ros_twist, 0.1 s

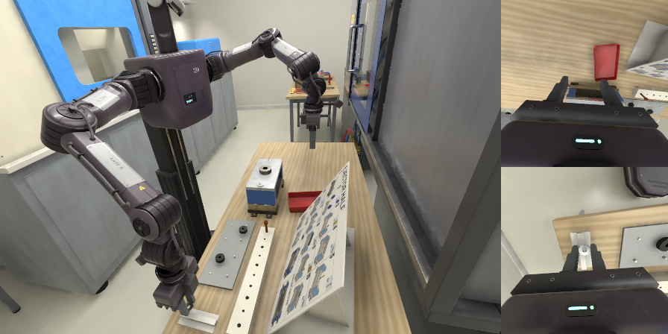R 447 -536 47, 1 0 -100, -20 98 0, 22. L 589 103 238, 0 0 -100, 25 -97 0, 62. Base. Camera 806 -739 624, -45 75 -49, 88 47 -10

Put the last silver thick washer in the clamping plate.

right_twist: {linear: {x: -0.015, y: 0.198, z: 0.078}, angular: {x: 0.00, y: 0.00, z: 0.00}}
right_gripper: {position: 0.000}
left_twist: {linear: {x: -0.004, y: -0.002, z: 0.002}, angular: {x: 0.00, y: 0.00, z: 0.00}}
left_gripper: {position: 0.062}
cmd_vel: {linear: {x: 0.000, y: 0.000}, angular: {z: 0.00}}
